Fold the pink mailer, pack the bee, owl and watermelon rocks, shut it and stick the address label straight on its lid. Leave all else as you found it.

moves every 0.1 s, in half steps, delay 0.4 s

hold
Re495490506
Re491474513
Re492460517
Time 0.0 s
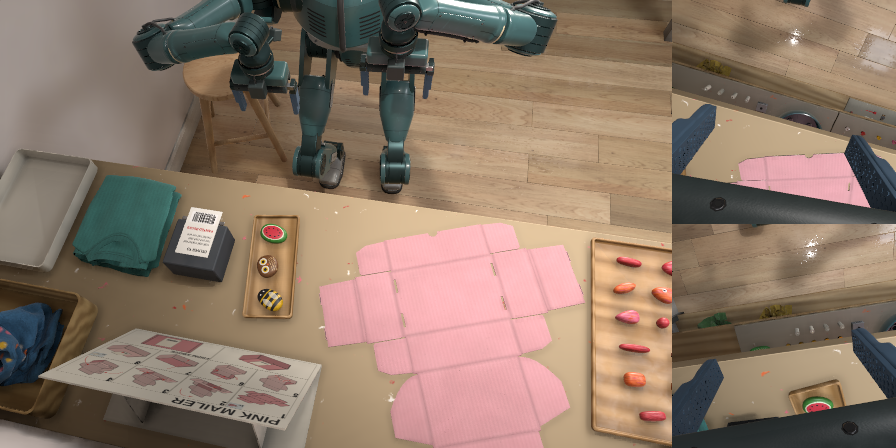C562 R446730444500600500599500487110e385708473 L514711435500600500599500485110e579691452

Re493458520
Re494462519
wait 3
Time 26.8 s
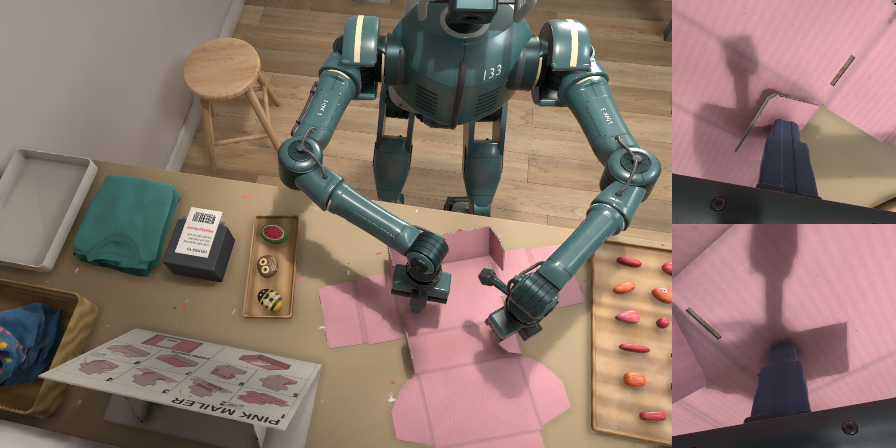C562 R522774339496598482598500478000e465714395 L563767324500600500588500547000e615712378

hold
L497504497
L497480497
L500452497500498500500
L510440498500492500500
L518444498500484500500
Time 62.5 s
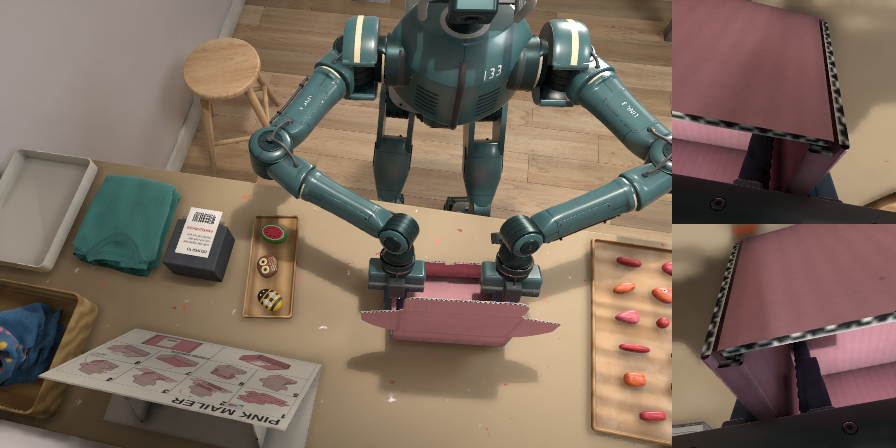C562 R510772339497592462600500491027e451714403 L564770334496591459599499488026e636710384

hold
R499496501 L500498503
R499472510 L500474508
R501442520 L502444515
R503428524 L502428521
R503430524 L502428521
R503430524 L501428520
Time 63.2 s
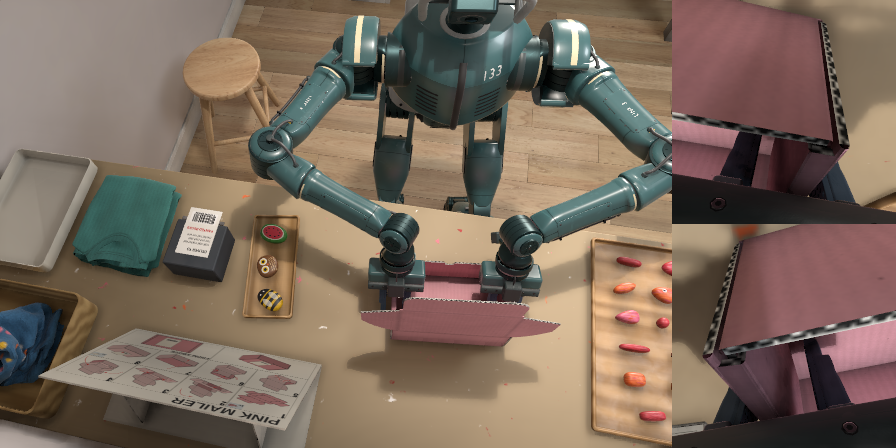C562 R510769340497592462600500491034e450713403 L565769334496591459599499488033e636708384

R503434524 L501436520e505462512
R501462514 L501462511
L500488503
R501502499
hold
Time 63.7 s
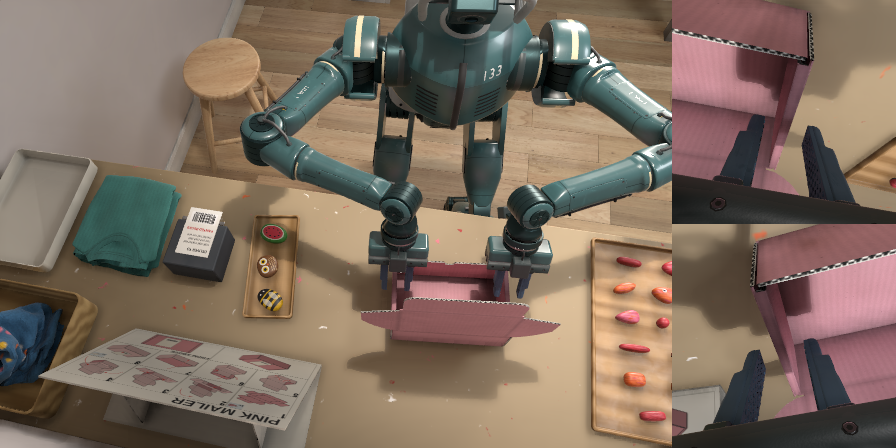C562 R511750346496592462600500491034e448704406 L565749340496591458599499488033e639699387

R500500500
hold
hold
R499502499 L499500501
hold
hold
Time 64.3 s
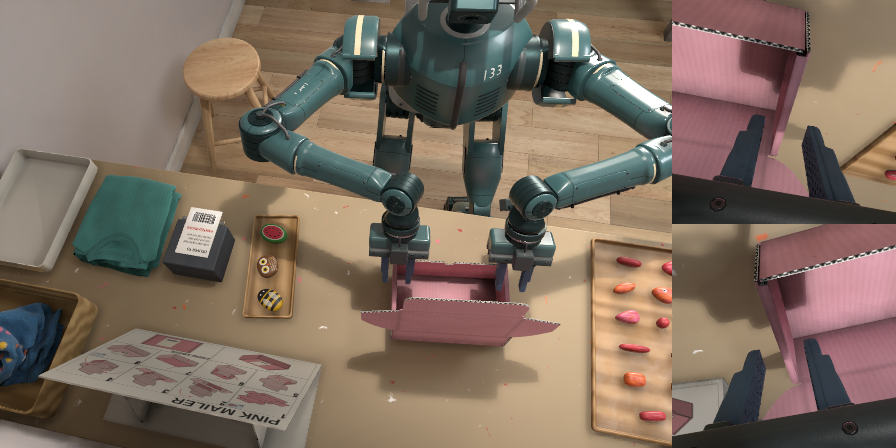C562 R511748347496592462600500491034e449703406 L565747341496591458599499488033e639698387

hold
R478498504500524494531 L539492511
R455496508501546490500 L579484523
R451492510502554489500 L595480526
R449494508504556490500 L592480524
R448496507502556491500e484494515 L590482525
R448498507501556490500e482494516 L585484525
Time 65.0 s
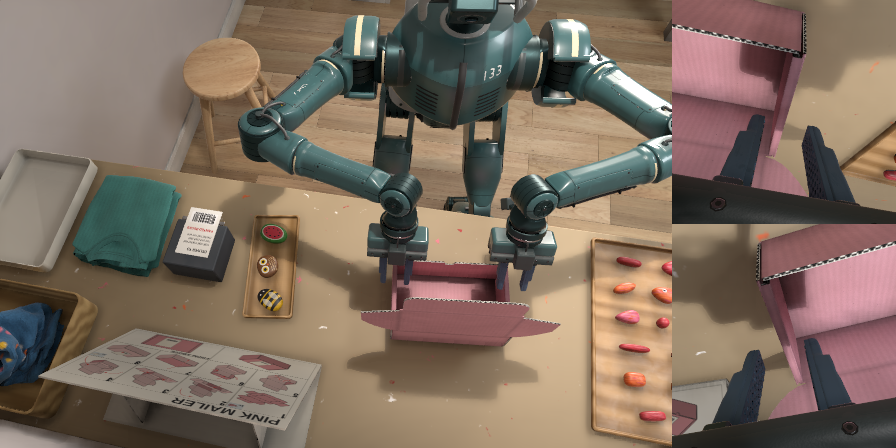C562 R507748347494593462598497479044e446703408 L571746342496591458599499488033e647698392

R446498506501554490500 L552490514
R445502504504554490500 L517496505
R448504504504554490500
R450504501502554491500
R453506501501554490500
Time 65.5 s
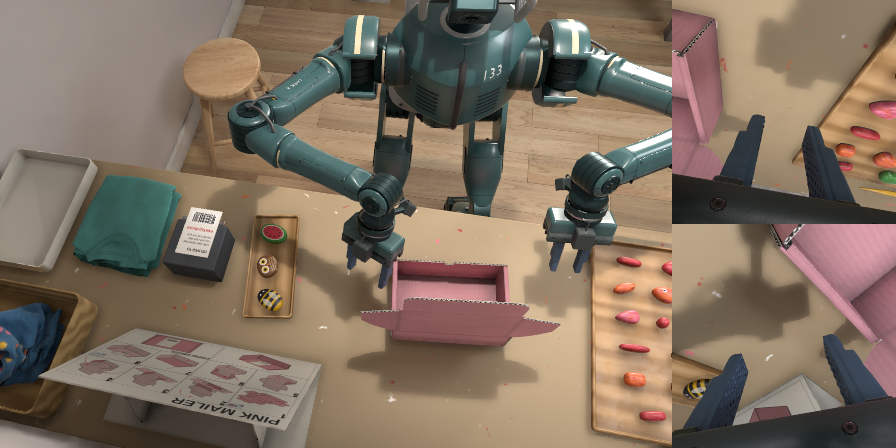C562 R494747350486594470573489432065e441702413 L595741349496591458599499488033e664701406

R452508500501556490500
R452508497502554491500
R452510497502554491500
R450512498501554490500
R449512497501554490500
